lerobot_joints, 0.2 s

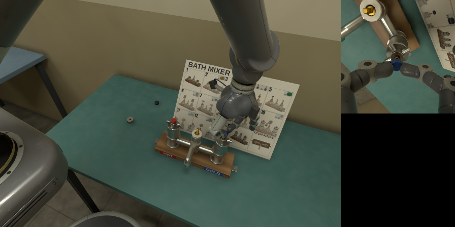R joints 45 42 12 99 -26 47 -12, 516 -329 181, -1 0 -100, 90 -44 -1, 10, tips 0 -20 158, 30 95 176, 0 13 160, -30 95 176. Torso joints 907. Camera 72 -367 661, 62 34 -70, 49 -87 1
{"j1.pos": 45.3, "j2.pos": 42.1, "j3.pos": 12.5, "j4.pos": 99.4, "j5.pos": -25.6, "j6.pos": 47.1, "j7.pos": -12.1, "grip.pos": 6, "thumb_x.pos": 0.0, "thumb_y.pos": -19.6, "thumb_z.pos": 158.1, "index_x.pos": 30.3, "index_y.pos": 95.4, "index_z.pos": 175.9, "middle_x.pos": 0.0, "middle_y.pos": 13.3, "middle_z.pos": 160.3, "ring_x.pos": -30.3, "ring_y.pos": 95.4, "ring_z.pos": 175.7, "t1.pos": 907.2}

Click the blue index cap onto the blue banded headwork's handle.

{"j1.pos": 45.0, "j2.pos": 43.1, "j3.pos": 12.2, "j4.pos": 99.6, "j5.pos": -25.4, "j6.pos": 45.6, "j7.pos": -11.4, "grip.pos": 0, "thumb_x.pos": 0.0, "thumb_y.pos": -9.7, "thumb_z.pos": 153.0, "index_x.pos": 30.3, "index_y.pos": 95.8, "index_z.pos": 176.0, "middle_x.pos": 0.0, "middle_y.pos": -1.6, "middle_z.pos": 152.1, "ring_x.pos": -30.3, "ring_y.pos": 94.3, "ring_z.pos": 175.8, "t1.pos": 907.2}
